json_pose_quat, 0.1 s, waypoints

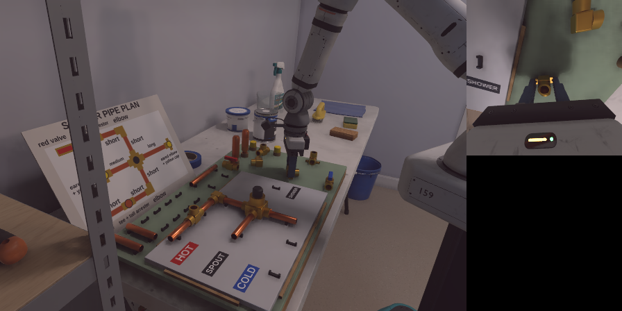R 192 -433 59, -1 0 -100, -55 -83 0, 34. Base. Camera 832 246 509, -49 -77 -40, -85 52 3
{"arm": {"position": [0.192, -0.433, 0.059], "rotation": [0.002, 0.957, -0.289, -0.002], "gripper": 0.034}, "base": [0.000, 0.000, 0.000]}

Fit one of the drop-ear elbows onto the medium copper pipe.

{"arm": {"position": [0.193, -0.433, 0.060], "rotation": [-0.002, 0.959, -0.284, 0.000], "gripper": 0.000}, "base": [0.001, 0.000, 0.000]}
